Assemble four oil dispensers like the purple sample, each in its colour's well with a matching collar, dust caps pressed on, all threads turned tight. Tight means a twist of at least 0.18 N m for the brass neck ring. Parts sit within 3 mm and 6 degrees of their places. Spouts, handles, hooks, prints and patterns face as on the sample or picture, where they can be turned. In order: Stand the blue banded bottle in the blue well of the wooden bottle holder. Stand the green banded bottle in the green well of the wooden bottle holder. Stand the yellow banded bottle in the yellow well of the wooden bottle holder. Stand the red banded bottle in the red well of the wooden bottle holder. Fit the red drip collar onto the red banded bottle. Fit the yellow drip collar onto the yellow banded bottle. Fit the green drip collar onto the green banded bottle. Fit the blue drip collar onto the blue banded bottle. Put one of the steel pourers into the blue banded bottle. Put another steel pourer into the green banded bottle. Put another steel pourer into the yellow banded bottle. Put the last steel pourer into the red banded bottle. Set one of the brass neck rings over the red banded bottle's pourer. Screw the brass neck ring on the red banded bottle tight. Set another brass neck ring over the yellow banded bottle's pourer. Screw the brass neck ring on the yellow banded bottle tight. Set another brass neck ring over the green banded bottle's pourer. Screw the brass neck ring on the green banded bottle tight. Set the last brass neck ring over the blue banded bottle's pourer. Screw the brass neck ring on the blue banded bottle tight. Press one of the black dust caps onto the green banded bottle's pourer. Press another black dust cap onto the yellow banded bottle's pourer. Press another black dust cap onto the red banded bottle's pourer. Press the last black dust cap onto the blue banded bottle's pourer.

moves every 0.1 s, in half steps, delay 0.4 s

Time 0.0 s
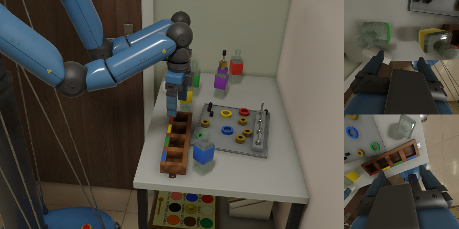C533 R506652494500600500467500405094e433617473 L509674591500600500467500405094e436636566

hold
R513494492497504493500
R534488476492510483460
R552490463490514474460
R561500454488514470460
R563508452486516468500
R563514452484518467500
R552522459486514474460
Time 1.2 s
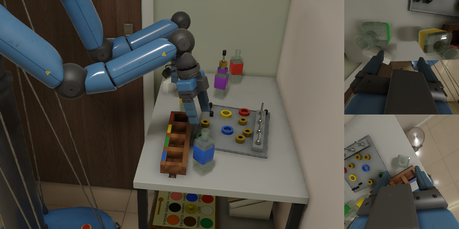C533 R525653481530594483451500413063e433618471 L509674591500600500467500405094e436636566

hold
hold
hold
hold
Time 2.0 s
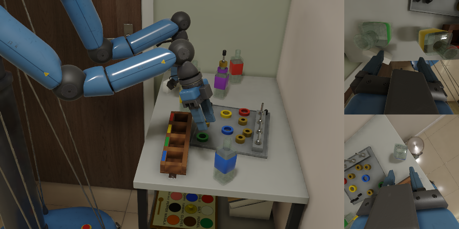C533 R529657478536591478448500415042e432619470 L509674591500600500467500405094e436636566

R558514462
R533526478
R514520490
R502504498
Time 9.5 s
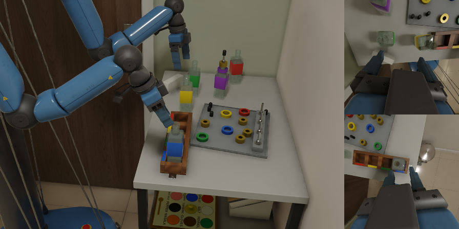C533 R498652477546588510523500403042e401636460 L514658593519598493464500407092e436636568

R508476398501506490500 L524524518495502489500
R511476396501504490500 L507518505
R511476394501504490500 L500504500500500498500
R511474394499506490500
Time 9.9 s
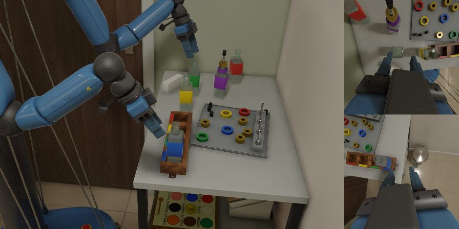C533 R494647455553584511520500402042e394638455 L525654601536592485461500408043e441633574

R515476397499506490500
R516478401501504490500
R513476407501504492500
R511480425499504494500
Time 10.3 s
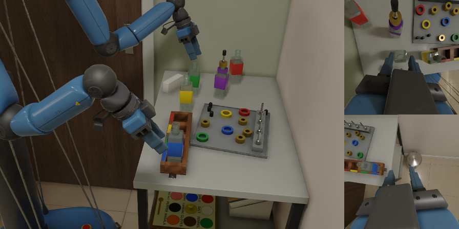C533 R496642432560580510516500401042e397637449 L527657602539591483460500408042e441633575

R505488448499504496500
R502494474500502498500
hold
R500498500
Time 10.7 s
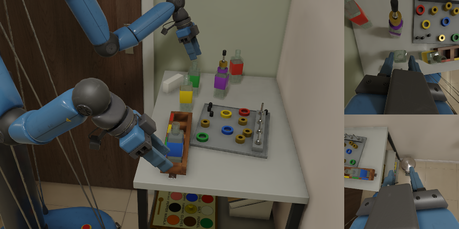C533 R500637410565575509513500401042e402635441 L527657602539591483460500408042e440633575

hold
L500504500
L500518500
L500534500
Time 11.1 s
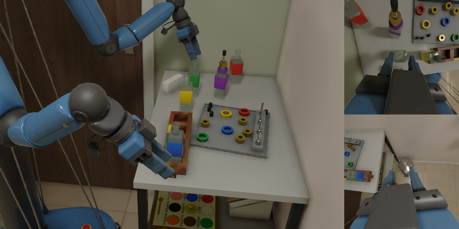C533 R500635405566574508512500401042e404634437 L527657602539591483460500408042e440633575

L500540500
L500536500
L500524500
L500516500
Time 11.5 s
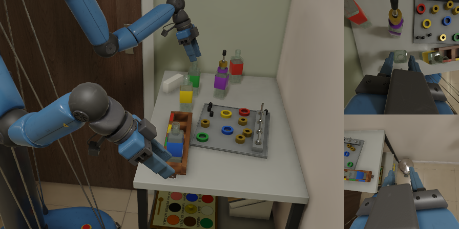C533 R500635405566574508512500401042e404633437 L527660602539591483460500408042e440633574

hold
hold
L498500500500500500469
hold
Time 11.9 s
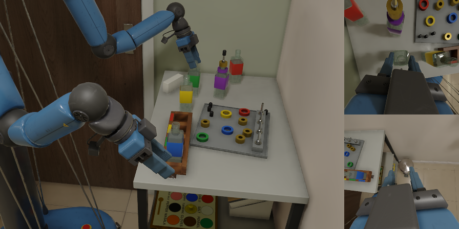C533 R500635405566574508512500401042e404634437 L527667602539591483460500408042e438634573

hold
hold
hold
hold
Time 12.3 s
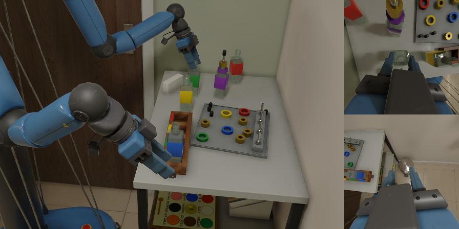C533 R500635405566574508512500401042e404634437 L527668602539591483460500408042e438634573

hold
hold
L505470495
L512442486
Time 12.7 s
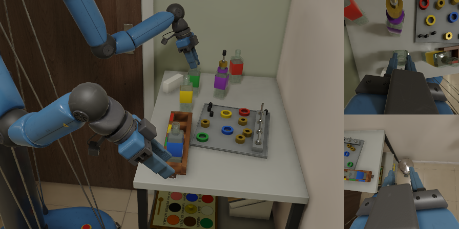C533 R500635405566574508512500401042e404634437 L527668602539591483460500408024e438634573

L532442462500498500500
L549456438
L558474421500498500500
L557488411
L540496403500498498500
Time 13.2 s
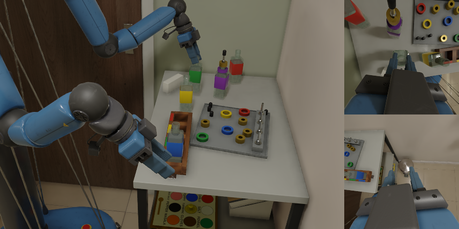C533 R500635405566574508512500401042e404634437 L529660600538591483461500408024e440634574

L519496398500496498500
L488496397
L466494400498498500500
L453494402498498500500
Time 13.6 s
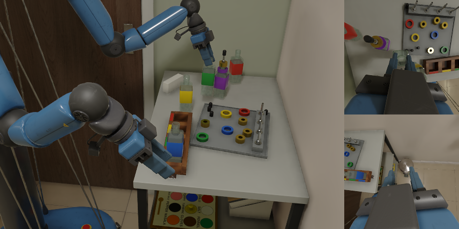C533 R500635405566575508512500401042e404634437 L542655582539591484462500407024e447631570

L449496404500498500500
L449496404500498500500
L449496404498498500500
L449498404498498500500
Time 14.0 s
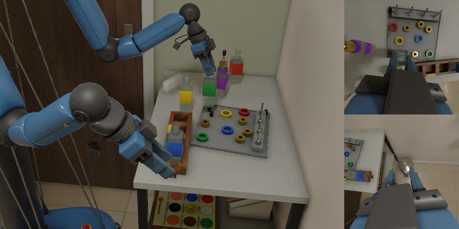C533 R500635405566575508512500401042e404634437 L538655559539591485465500406024e444634561

L449498406500498500500
L449496406500498500500
L449496404
L451500406498498502500
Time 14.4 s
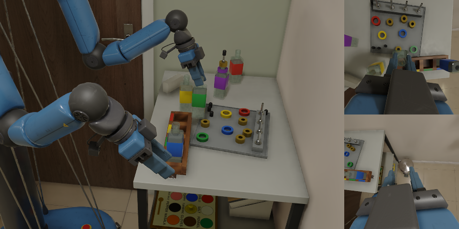C533 R500635405566575508512500401042e404634437 L527654537540591486467500406024e434637555

L454502413
L465508432500498500500
L476514456
L487508478
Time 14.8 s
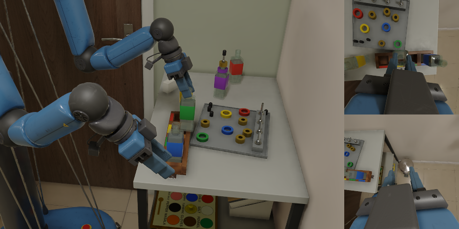C533 R500635405566574508512500401042e404633437 L515654516540591487468501405024e427638551

hold
hold
hold
L500502500
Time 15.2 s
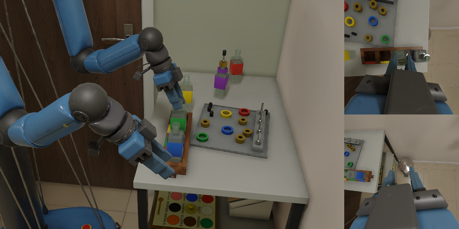C533 R500635405566574508512500401042e404634437 L508656503540591488470500405024e425638549

L500504500
L498508500
L498510500
L498510502
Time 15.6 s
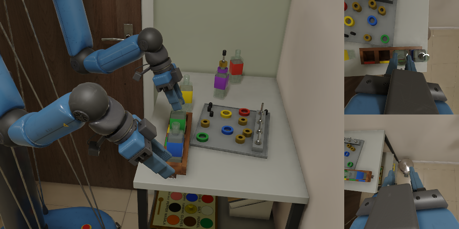C533 R500635405566574508512500401042e404634437 L508656502540591487470500405024e425638549

L500510502
L500506500
hold
hold
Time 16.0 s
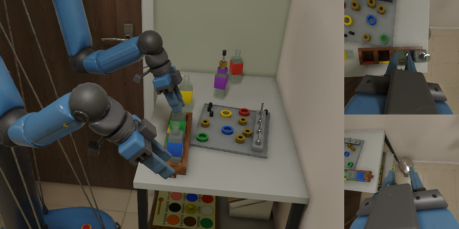C533 R500635405566574508512500401042e404634437 L508659502540591487470500405024e424639549

L498508500
L498520500
L500522502
L500518502
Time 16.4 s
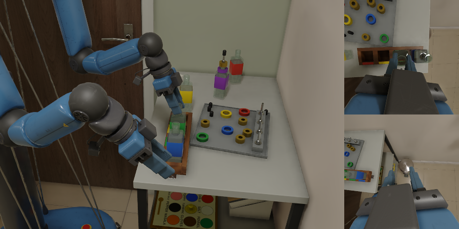C533 R500635405566574508512500401042e404634437 L508660502540591487470500405024e423639549

L500512500
L498508500500500500518
hold
hold
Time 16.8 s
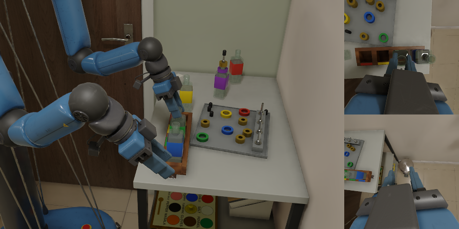C533 R500635405566574508512500401042e404634437 L508664502540591487469500405024e422639550

hold
L500500500
hold
hold
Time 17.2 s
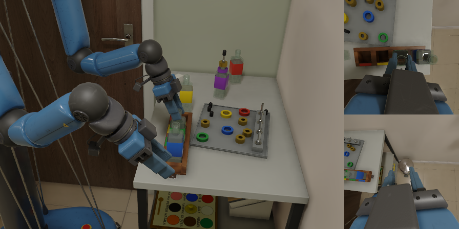C533 R500635405566574508512500401042e404633437 L508666502540591487469500405034e421639551

hold
L487484504
L470472512
L444478522500498500500
L426488534
L440492554500498500500
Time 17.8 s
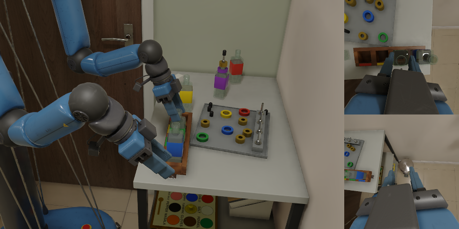C533 R500635405566574508512500401042e404634437 L508666502540591487469500405042e421639551

L468492572500496500500
L502490583
L530488591500498500500
L542486591
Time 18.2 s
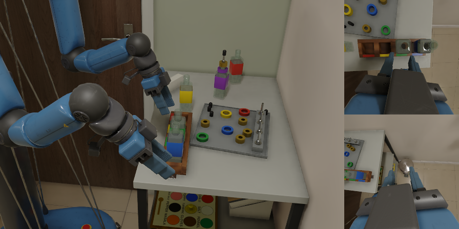C533 R500636405566574508512500401042e404634437 L497661507540591488470500405042e413640556

L546486589502496500500
L546484589
L546484591500496500500
L546486591
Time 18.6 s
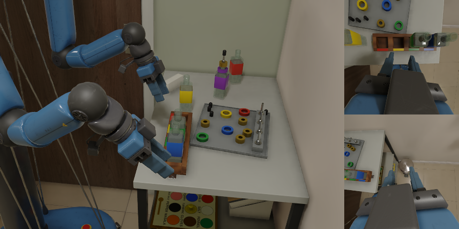C533 R500635405566574508512500401042e404633437 L496659525541590488472500404042e405640560

L546488591502498500500
L544492587502496500500
L541498581
L528510559
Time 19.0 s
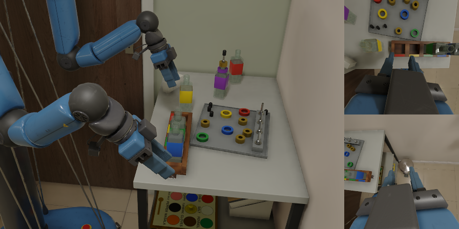C533 R500635405566574508512500401042e404634437 L506656545541591488474499403042e411640557

L517518535
L506514515
hold
hold
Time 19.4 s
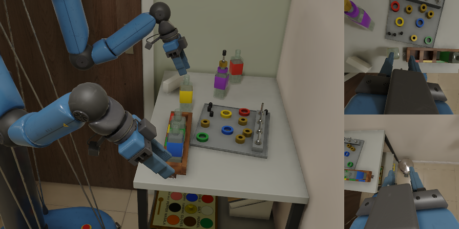C533 R500635405566574508512500401042e404634437 L516654564541591489476499403042e422639559

hold
L500518500
L500538500500498500500
L500540500
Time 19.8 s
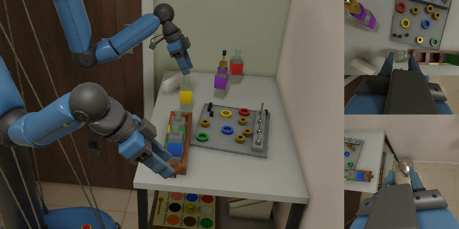C533 R500635405566574508512500401042e404634437 L518657569541591490476500403042e424639560

L500534500
L500526500
L498516500
L498506500
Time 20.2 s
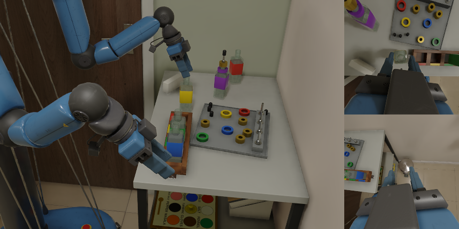C533 R500635405566574508512500401042e404634437 L518661569541591490477500403042e422639560

L500502500
hold
L500498500500500500469
hold
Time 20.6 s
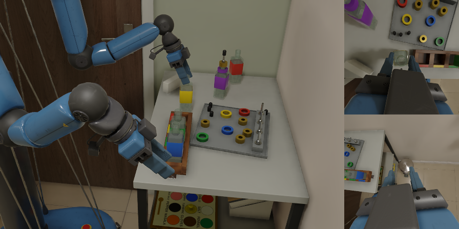C533 R500635405566574508512500401042e404634437 L518667569541591490477500403042e420639559

hold
hold
hold
hold
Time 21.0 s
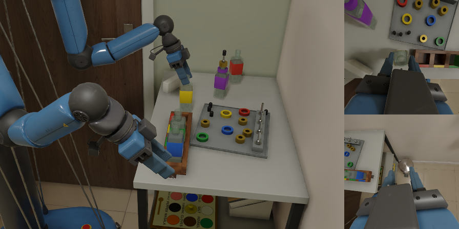C533 R500635405566574508512500401042e404634437 L518667569541591490477500403042e419639559

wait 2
L500474500500502500500
L499446496
L497432481500502500500
L495430465500504500500
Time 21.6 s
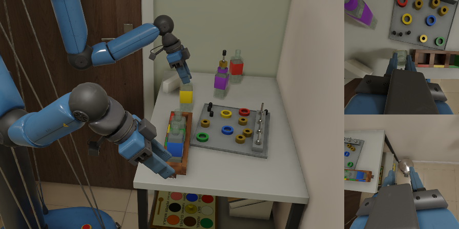C533 R500635405566574508512500401042e404634437 L518667569541591490477500403024e419639559

L491442446500504498500
L488462430500504498500
L488482415500504500500
L487496409498504500500
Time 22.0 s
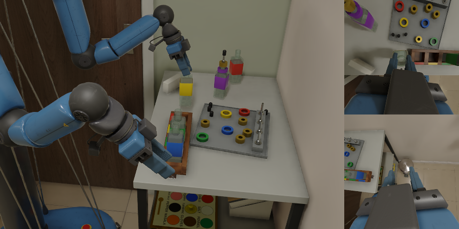C533 R500635405566574508512500401042e404634437 L517656566541591490475500403024e423639560

L485508405498506500500
L485514407
L484518411500504500500
L485520419500506500500
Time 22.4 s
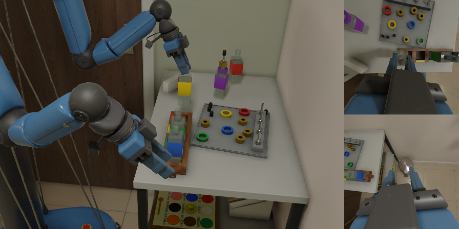C533 R500635405566574508512500401042e404634437 L515649550541591489473501404024e424639558

L491520438
L493518461
L496510483
hold
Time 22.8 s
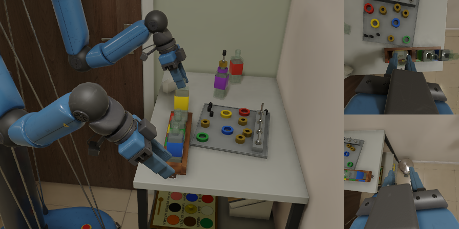C533 R500635405566574508512500401042e404634437 L512653529541591488469501405024e421639555

hold
hold
hold
hold
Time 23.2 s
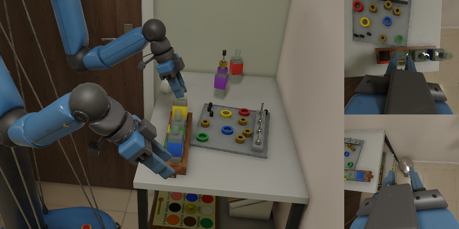C533 R500635405566574508512500401042e404634437 L511656522540591487468500405024e420639554

L498502498500502500500
L498506498
L498508500
L498508500
L498510500
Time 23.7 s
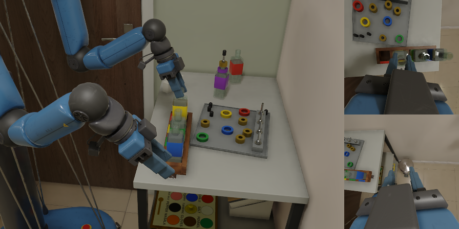C533 R500635405566574508512500401042e404634437 L511656522540591487468500405024e420639554

L500510500
hold
hold
hold
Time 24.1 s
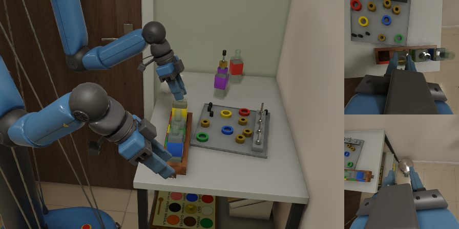C533 R500635405566574508512500401042e404634437 L510658522540591486467500405024e419639554

L498510502
L498520502
L498522500
L498518500
L500512500
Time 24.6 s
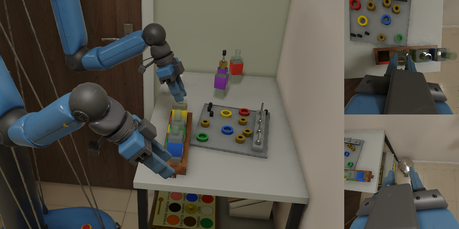C533 R500635405566574508512500401042e404634437 L510660522540591487467500405024e419640555

L500508500500500500518
hold
hold
hold
